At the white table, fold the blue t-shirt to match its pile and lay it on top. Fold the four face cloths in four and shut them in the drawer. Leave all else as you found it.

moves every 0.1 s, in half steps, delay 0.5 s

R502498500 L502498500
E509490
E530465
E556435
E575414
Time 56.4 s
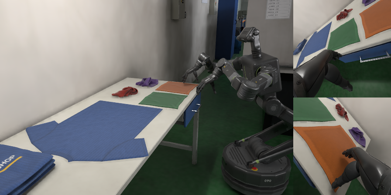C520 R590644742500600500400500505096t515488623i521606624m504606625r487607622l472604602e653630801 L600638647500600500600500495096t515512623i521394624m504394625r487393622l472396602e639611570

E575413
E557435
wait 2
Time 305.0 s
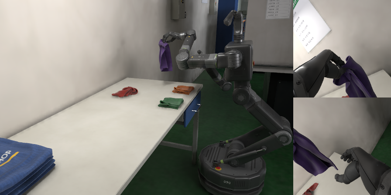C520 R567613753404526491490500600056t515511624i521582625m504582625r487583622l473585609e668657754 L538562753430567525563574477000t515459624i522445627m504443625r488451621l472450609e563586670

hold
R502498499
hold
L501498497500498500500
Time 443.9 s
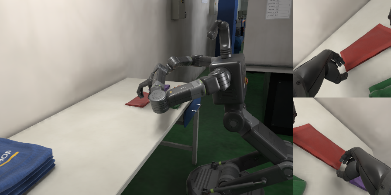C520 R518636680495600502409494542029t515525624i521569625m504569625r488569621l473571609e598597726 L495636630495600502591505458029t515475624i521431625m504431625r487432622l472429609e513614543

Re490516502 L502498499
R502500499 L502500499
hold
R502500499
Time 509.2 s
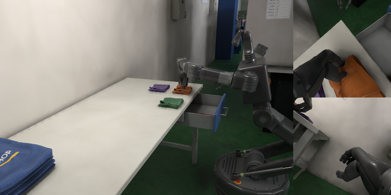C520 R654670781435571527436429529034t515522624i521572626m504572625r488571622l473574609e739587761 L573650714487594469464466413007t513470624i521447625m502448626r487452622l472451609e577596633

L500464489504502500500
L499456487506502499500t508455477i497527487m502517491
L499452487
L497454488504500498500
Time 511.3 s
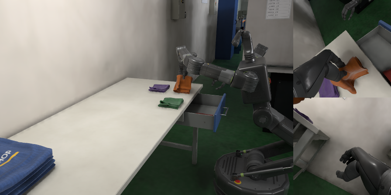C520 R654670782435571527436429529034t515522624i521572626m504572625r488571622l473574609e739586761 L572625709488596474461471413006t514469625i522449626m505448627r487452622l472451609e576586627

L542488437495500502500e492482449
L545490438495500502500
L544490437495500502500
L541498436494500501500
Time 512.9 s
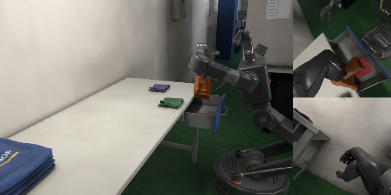C520 R654670782435571527436429529034t515522624i521572626m504572625r488571622l473574609e739587762 L600621662482590460463456418006t514470625i522449626m505449627r487452622l472451609e573576590

L504570494
L509562509
L517556528
L522544545
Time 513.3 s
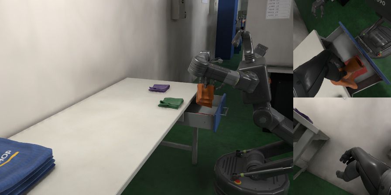C520 R654670782435571527436429529034t515522624i521572626m504572625r488571622l473574609e739587761 L602633658481589458463454420006t514470625i522449626m505449627r487452622l472451609e572579588

L527536556e500508574
L529530559
L530528557502500499500
L522522545504500498500
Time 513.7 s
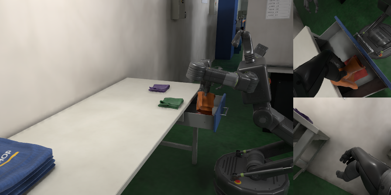C520 R654670781435571527436429529034t515522624i521572626m504572625r488571622l473574609e739587761 L603647659481588457463453420006t514470625i522449626m505449627r487452622l472451609e569586590

L517516532
L509508516
hold
hold
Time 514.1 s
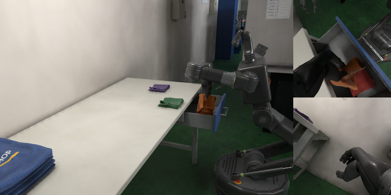C520 R654670782435571527436429529034t515522624i521572626m504572625r488571622l473574609e739587761 L609655671481588457463453420006t514470625i522449626m505449627r487452622l472451609e569589604

hold
hold
hold
hold
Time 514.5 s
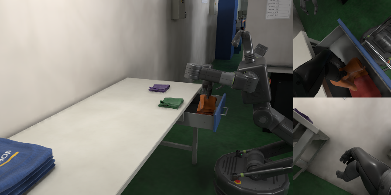C520 R654670782435571527436429529034t515522624i521572626m504572625r488571622l473574609e739587761 L612659677482589458463454419006t514470625i522449626m505449627r487452622l472451609e570591612

hold
L504502505
L508510514
L512520523503500501500
L515526528
L515528528504500498500
L515530528504502498500
L514532527505500498500e508518527
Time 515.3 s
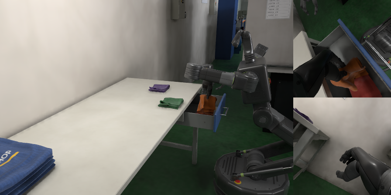C520 R654670782435571527436429529034t515522624i521572626m504572625r488571622l473574609e739587761 L612659677482589459463455419006t514470625i522449626m505449627r487452622l472451609e570592613

L514532527506500499500
L513534525508500499500
L512536523507500497500
L510536522509500496500
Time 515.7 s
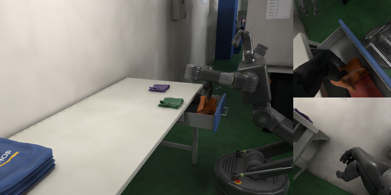C520 R654670782435571527436429529034t515522624i521572626m504572625r488571622l473574609e739587761 L614664683482590460463456418006t514470625i522449626m505449627r487452622l472451609e571595619

L510536522511500495500
L513538518511500495500
L511536519511500495500
L508530514511500495500
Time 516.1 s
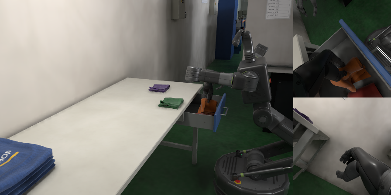C520 R654670782435571527436429529034t515522624i521572626m504572625r488571622l473574609e739587762 L618672690483592464462460417006t514469625i522449626m505449627r487452622l472451609e572601624

L506522508509500496500
L503510503
hold
hold
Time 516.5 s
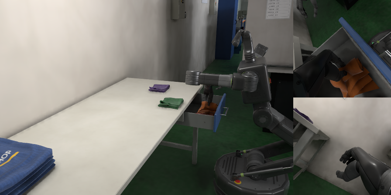C520 R654670782435571527436429529034t515522624i521572626m504572625r488571622l473574609e739587762 L619679694486594470461466414006t514469625i522448626m505448627r487452622l472451609e573606626

hold
hold
hold
L500498500
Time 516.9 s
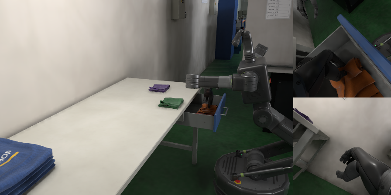C520 R654670782435571527436429529034t515522624i521572626m504572625r488571622l473574609e739587762 L621685697488596475460472413006t514469625i522448626m505448628r487452622l472451609e573611626

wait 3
L499482492498500501500e497482499
L495464485496500502500e496468495
L489442476495500502500e494456487
L487430471493500503500
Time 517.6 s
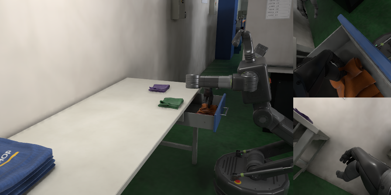C520 R654670782435571527436429529034t515522624i521572626m504572625r488571622l473574609e739587762 L621685697488596475460472413006t514469625i522448626m505448628r487452622l472451609e573611626

L484422465493500503500
L483422462493500503500
L484424459495500502500
L483424457496500502500
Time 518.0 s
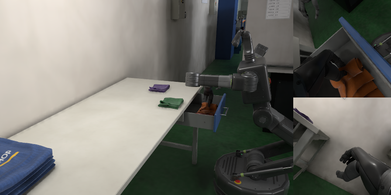C520 R654670782435571527436429529034t515522624i521572626m504572625r488571622l473574609e739587761 L620680695488596473460470413006t514469625i522448626m505448628r487452622l472451609e572608625

L482426455496500502500e498452457
L480430454496500502500
L479432453
L476434447
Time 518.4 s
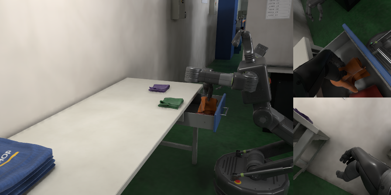C520 R654670782435571527436429529034t515522624i521572626m504572625r488571622l473574609e739587761 L616665688485594469461465415006t514469625i522448626m505448627r487452622l472451609e571598620

L477436444
L477438443
L474440442
L473442440e510476434
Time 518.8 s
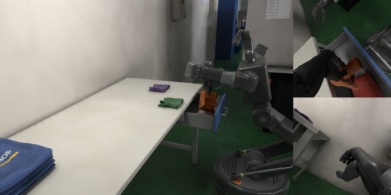C520 R654670782435571527436429529034t515522624i521572626m504572625r488571622l473574609e739587762 L612648678485593467461464415006t514469625i522448626m505448627r487452622l472451609e570588607

L472448438
L471454434
L468466429
L467474425
